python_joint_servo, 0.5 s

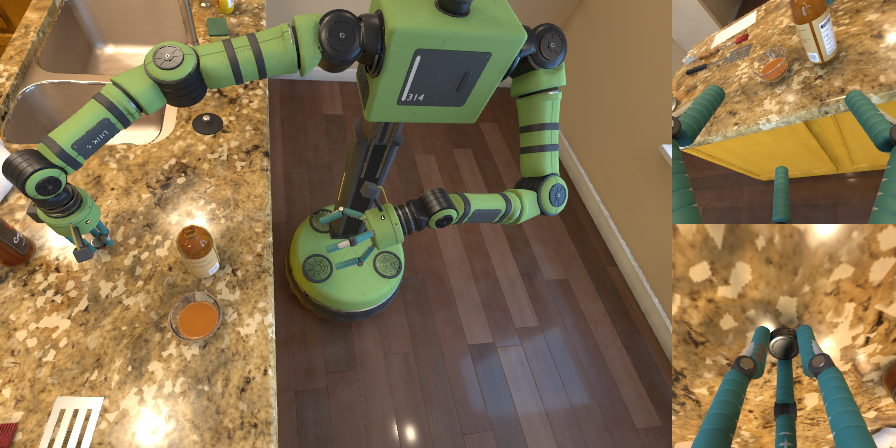R joints 47 81 -60 40 -85 78 -99, 310 -716 964, 0 0 -100, 83 -56 0, 27. L joints 52 12 -78 103 -135 29 10, 398 -242 1070, 17 -94 -31, -98 -18 0, 102. Torso joints 830. Camera 713 -345 1704, -49 17 -85, 11 98 13
right.servo_j([0.823, 1.413, -1.039, 0.693, -1.477, 1.355, -1.734])
right.gripper.move(0.027)
left.servo_j([0.907, 0.201, -1.363, 1.805, -2.356, 0.502, 0.168])
left.gripper.move(0.102)
torso.move(0.830)

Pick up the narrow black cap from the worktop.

right.servo_j([0.937, 1.616, -0.914, 1.217, -1.516, 1.625, -2.255])
right.gripper.move(0.000)
left.servo_j([0.908, 0.201, -1.363, 1.804, -2.355, 0.502, 0.168])
